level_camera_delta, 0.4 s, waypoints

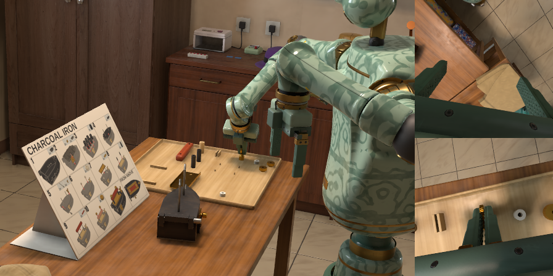R 170 815 2197, 13 87 47, 96 1 -29, 5. L 197 518 1350, 1 100 1, 29 1 -96, 110. Base. Camera 1635, 2 33 94, 100 -6 0

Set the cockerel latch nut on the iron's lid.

R481446453499477501495 L500500500 B500500500
